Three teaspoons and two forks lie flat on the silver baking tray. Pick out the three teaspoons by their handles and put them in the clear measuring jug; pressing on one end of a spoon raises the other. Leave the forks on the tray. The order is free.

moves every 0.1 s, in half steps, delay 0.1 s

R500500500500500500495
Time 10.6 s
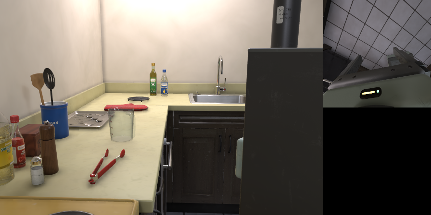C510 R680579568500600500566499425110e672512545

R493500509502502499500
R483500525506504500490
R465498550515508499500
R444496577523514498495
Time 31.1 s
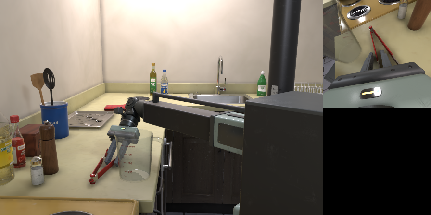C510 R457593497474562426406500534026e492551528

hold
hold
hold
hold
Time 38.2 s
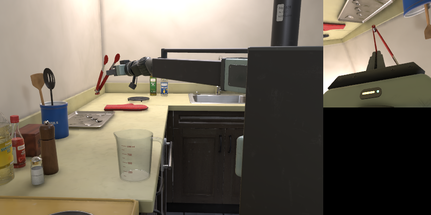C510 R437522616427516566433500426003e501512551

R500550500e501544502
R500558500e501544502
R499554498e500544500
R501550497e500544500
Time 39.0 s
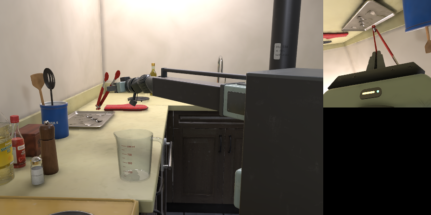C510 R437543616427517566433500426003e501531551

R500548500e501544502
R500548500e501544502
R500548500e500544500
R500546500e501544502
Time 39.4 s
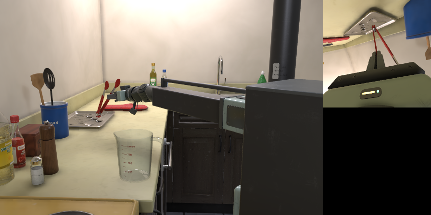C510 R437554616427517566433500426003e501543551

R500544500e502544499
R500538500e502544499
R502526499e502534499
R502512499
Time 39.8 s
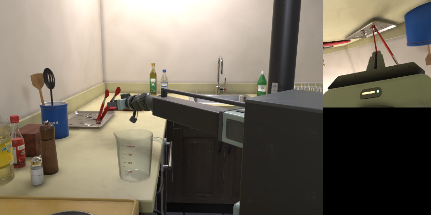C510 R437562616427516566433500426004e501551551

hold
R500502500
hold
hold
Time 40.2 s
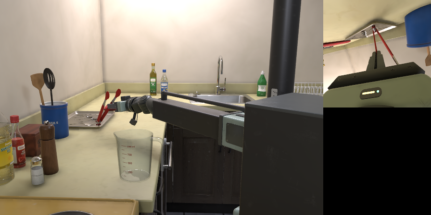C510 R437563616427515566433500426003e501553551

R498502501
R494502502500502500500
R489502506500504500500
R487500507500506500500
R491500505500506500500
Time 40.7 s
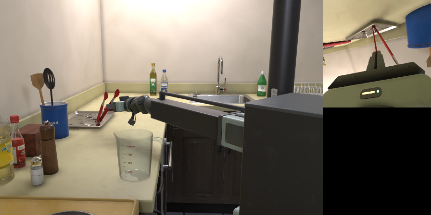C510 R435563617428516568431500427003e499553551

R495498504
R496498501
hold
hold
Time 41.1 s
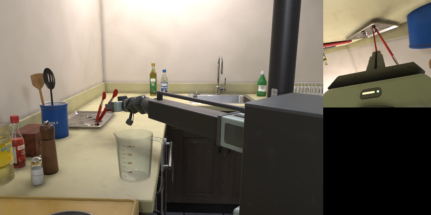C510 R434563617430516569430500429003e496553551

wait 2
R500500500
R500504500
R500506500
R502506499e499508498
R502506499e499510498
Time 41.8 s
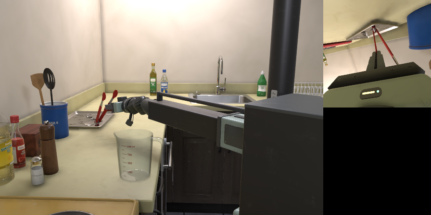C510 R434565617430516569430500429003e496554551

R500508500e499510498
R500508500e498510501
R500506500e499508498
R500498500e500496500
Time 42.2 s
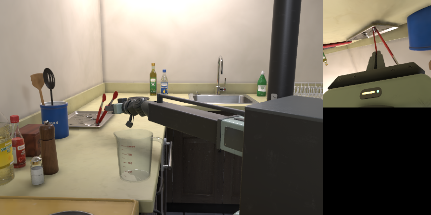C510 R434566617430515569430500429003e496555551

hold
hold
hold
hold
R504500501
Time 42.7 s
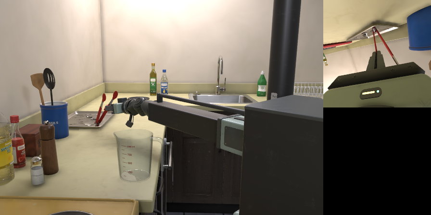C510 R434566617430516569430500429004e496555551

R506500500
R512500498
R518500496498498501500
R526502495500496500500
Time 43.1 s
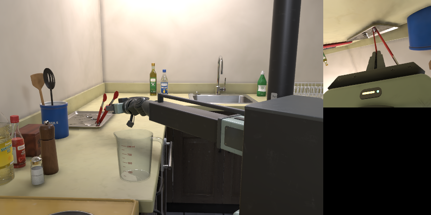C510 R435566617429516569430500429004e497555551

R534504494499496498500
R538504493499496498500
R538504493499496498500
R540504494499496498500
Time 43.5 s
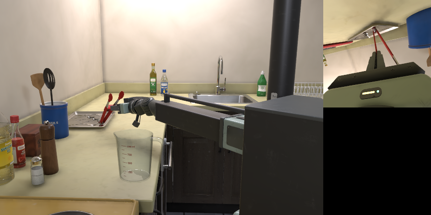C510 R442565616427515566433500426003e507555551

R540504494499496498500
R539504495497496499500
R541504496497496499500
R542504498499496498500
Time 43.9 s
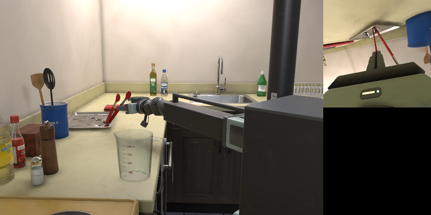C510 R451566615425516564435499424003e516555551

R539504495499496498500
R539504495
R540504494499496498500
R540504494499496498500
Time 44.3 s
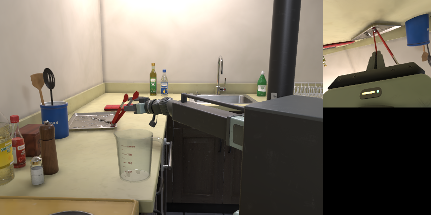C510 R458566614423516562437500422003e522555551

R540504494499496498500
R539502491499496498500
R538502489
R538502487499496498500
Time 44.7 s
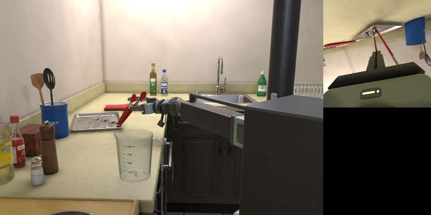C510 R467566612421516559440500420003e531555551

R538502487
R537502485497496499500
R536502483497496499500
R533502484499496498500
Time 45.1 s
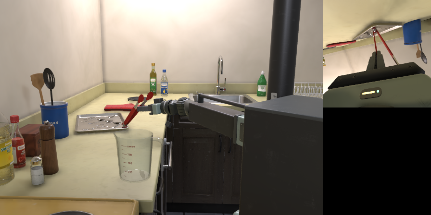C510 R475566610420516557442500419003e539555549

R527502486499496498500
R519502489
R513502493
R505502496
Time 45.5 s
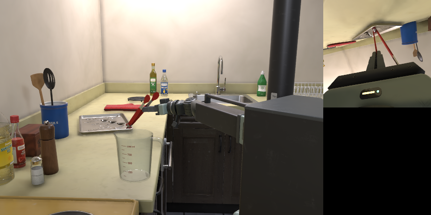C510 R481566607418516555444500417003e546555547

hold
hold
R505504496
R509504495
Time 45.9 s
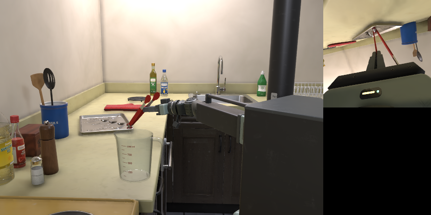C510 R481566606418516555444500417004e546555547

R518504490
R524504485499498498500
R533504480
R538504476497498499500
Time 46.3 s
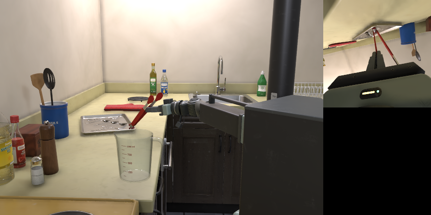C510 R485566604418516554445500417004e549555545

R543504472497498499500
R547504471
R547504471499498498500
R546504469
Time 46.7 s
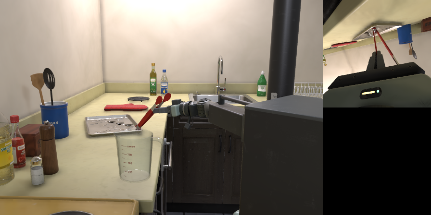C510 R495566598417516554446500416003e558555540

R548506468499498498500
R548506468
R546506469497496499500
R546506469
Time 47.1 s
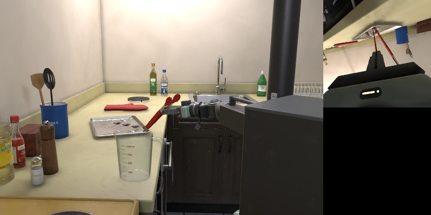C510 R506566590416516552448500415003e570555532

R546506467499496496500
R545506465
R544506463499496496500
R541506460
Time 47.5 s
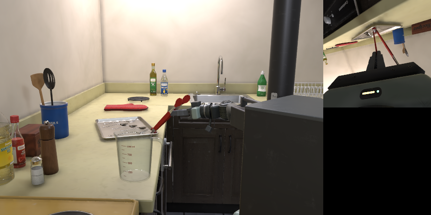C510 R514566584415516550449500414003e577555527

R538506457497496497500
R533506455497494497500
R530506451497492497500
R524506447499490496500
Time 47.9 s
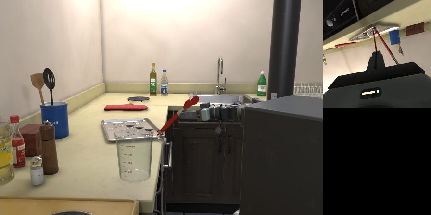C510 R523566573413516547453500412004e587555518

R516506443499488496500
R512506445497488497500
R508506444497488499500
R502506440499486498500
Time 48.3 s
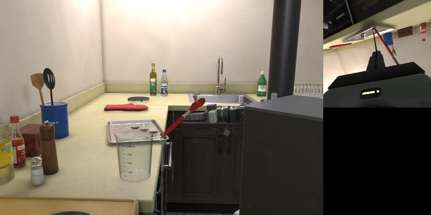C510 R526566561410516539460500408004e591555511

R498504439499484498500
R494504441499482498500
R490502440497482499500
R486500441497482499500
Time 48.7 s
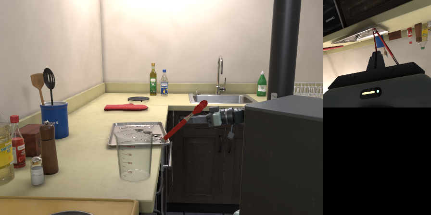C510 R525567548406517528472500404003e593555505

R485500446500482500500
R487500450500482500500
R487500458498484501500
R491500467498488501500
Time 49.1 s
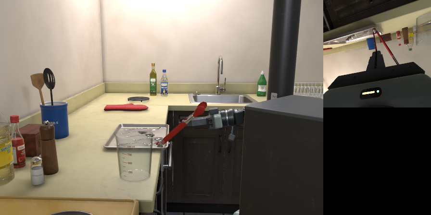C510 R523567538403517518482500402003e592555502

R493500479500492500500
R495500487498494501500
R498500494
R501500497
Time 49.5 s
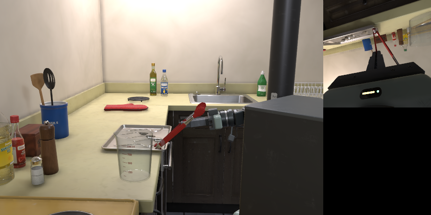C510 R521567534402517512487500401003e591555502

hold
hold
hold
hold
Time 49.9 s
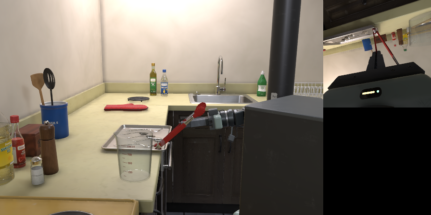C510 R521567534402517513487500401003e591555502

R499498498
R499490498e500490500
R499476498e500478500
R500464500e500464500
R501456502e502460499
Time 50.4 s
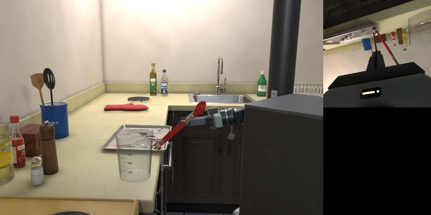C510 R521564534402517512488499401003e591553502

R500446500e501456497
R502440499502500499500e503456497
R502446499e501456497
R500448500e501456497
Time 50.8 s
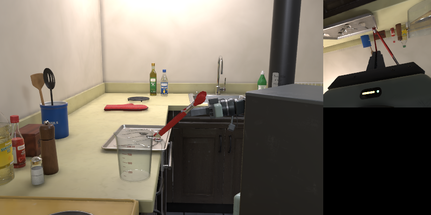C510 R521554534402516512488500401004e591543502

R500450500e499456498
R500448500e499456498
R500450500e499456498
R500450500e499456498
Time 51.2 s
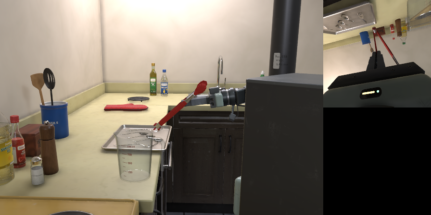C510 R521544534402516512488500401004e591533502

R500450500e499456498
R500448500e501456497
R500450500e499456498
R500452500e499456498
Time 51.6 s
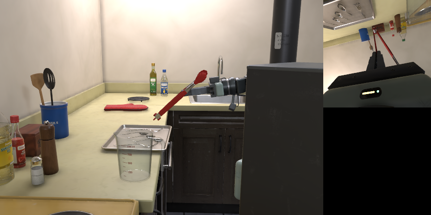C510 R521533534402516512488500401004e591521502

R500450500e501456497
R500450500e501456497
R500456500e499456498
R500466500e499460498
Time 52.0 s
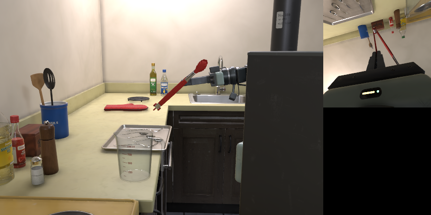C510 R521523534402516512488500401004e591511502

R500478500499502498500e499474498
hold
hold
R500500500503498501500
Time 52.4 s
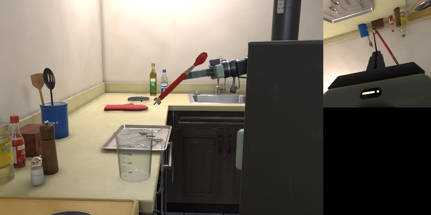C510 R521519534402518513487500401004e591507501

R493498505508496499500
R485498512520492497500
R469498521537486498500
R457498528554480496500
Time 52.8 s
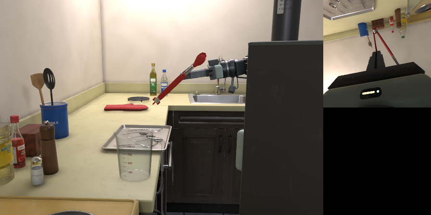C510 R519519536402517510492511401004e588507506

R446500527562474495500
R444500522564472497500
R443498513564472501500
R443498505565470503500
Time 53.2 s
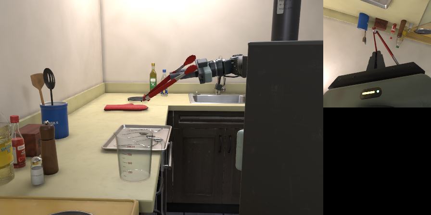C510 R507519541402517499510555417004e578507519

R442502499563466504500
R444508492561464504500
R446510485561464506500
R448512480560462507500
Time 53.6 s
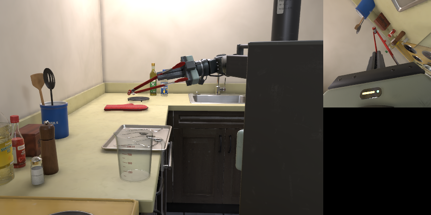C510 R496520541403519484524583450004e569507528

R453516474558460509500
R456518471557458512500
R459518468556458514500
R461520467555458517500
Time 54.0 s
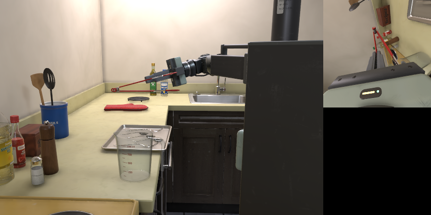C510 R485523535409523465525597499004e555507536

R461520463555458519500
R463520460553458519500
R467518459552458522500
R469520460551456525500
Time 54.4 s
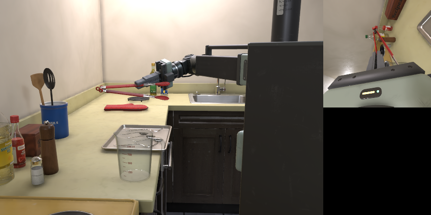C510 R476528526421530446501588547004e538507541

R471524459550456527500
R473526459548456528500
R474528456546454528500
R474530456546454528500
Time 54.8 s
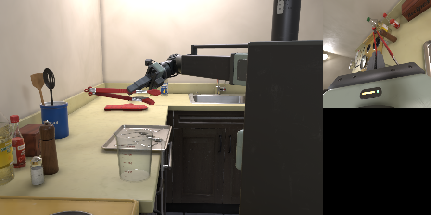C510 R470532518433537435470566569004e528507541

R474532456544452529500
R475532454542450530500
R473536454540448529500
R472540455538446525500
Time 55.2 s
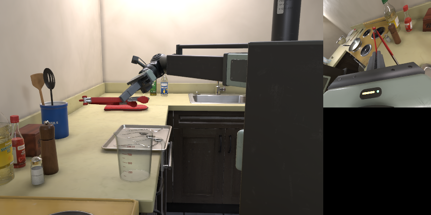C510 R464540507452548426429528565003e508508536

R470540457535450522500
R474536462529458517500
R483526474521470512500
R491516486513482506500
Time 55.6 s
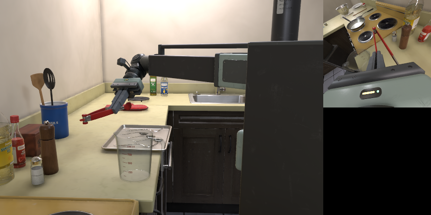C510 R459547499469559425409505542003e496508531

R495506493506492504500
R499500498
R501500502500500500500
R501500502
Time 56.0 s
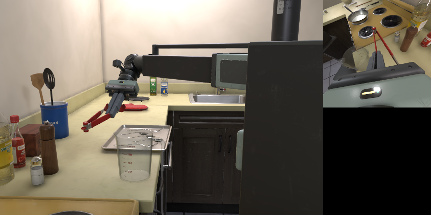C510 R457549497473562426406500534003e492507528

hold
R502504499e500506500
R500516500e500518500
R500528500e500530500
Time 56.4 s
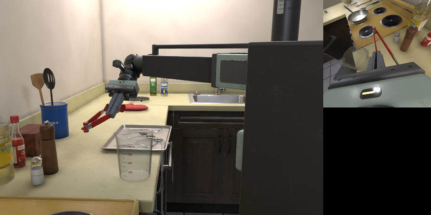C510 R457550497474562426406500534004e492508528

R500540500e500538500
R500550500e499544498
R500556500e499544496
R500554500e499544496
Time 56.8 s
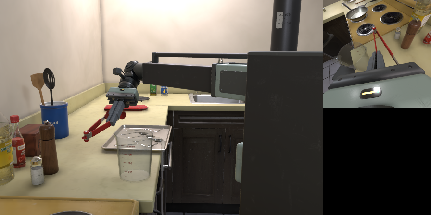C510 R457559497474563427406500534004e491518528

R500550500e499544498
R500548500e500544500
R500550500e500544500
R502548499e500544500
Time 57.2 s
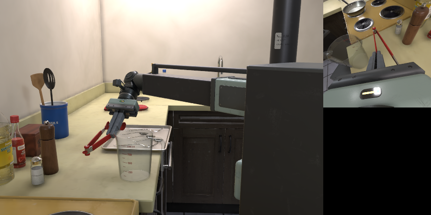C510 R457570497474564427406500534004e491528528

R500550500e500544500
R501548502e501544502
R501550502e500544500
R500548500e500544500
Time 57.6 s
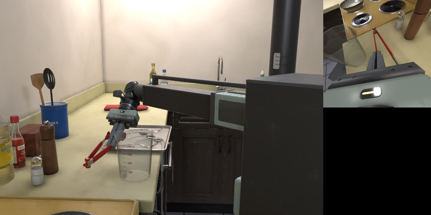C510 R457580497474564427406500534004e491538528

R500548500e500544500
R500546500e500544500
R502540499e501544504
R502530499e501538504
